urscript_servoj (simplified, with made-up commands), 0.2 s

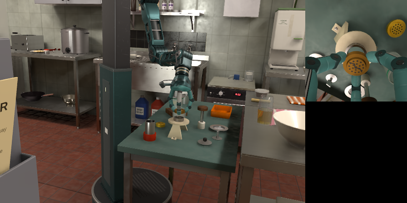R joints 93 21 80 -24 -68 -142, 10 -476 915, 0 -1 -100, 63 78 -1, 41, tips 0 -28 153, 25 14 152, -25 15 152. Torso joints 803. Base. Camera -676 -1467 1278, 46 85 -26, 88 -47 3
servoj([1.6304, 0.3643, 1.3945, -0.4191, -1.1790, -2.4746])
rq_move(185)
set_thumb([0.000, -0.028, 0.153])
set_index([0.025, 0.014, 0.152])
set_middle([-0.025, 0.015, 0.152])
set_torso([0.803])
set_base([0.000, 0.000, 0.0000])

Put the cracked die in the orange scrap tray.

servoj([1.5702, 0.2856, 1.6020, -0.4397, -1.2388, -2.4576])
rq_move(211)
set_thumb([0.000, -0.007, 0.144])
set_index([0.002, 0.001, 0.141])
set_middle([-0.001, 0.001, 0.140])
set_base([0.000, 0.000, 0.0002])
